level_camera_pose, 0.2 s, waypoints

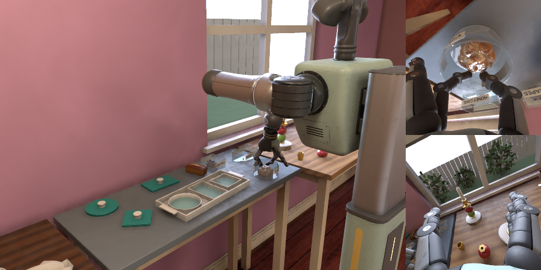R 668 357 1593, -61 7 79, 76 30 57, 126, tips 0 -75 145, 23 74 147, 0 74 147, -23 74 147. L 276 580 1395, -4 96 29, -99 0 -15, 13, tips 0 21 144, 23 -92 138, 0 -10 144, -23 -93 137. Base. Camera 631, 0 30 95, 100 1 0
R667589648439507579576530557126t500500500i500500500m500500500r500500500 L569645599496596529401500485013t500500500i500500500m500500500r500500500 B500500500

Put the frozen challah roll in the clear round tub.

R667589648439507579577530557126 L567645597496596529401500485012t500499500i500503502m500499500r500504502
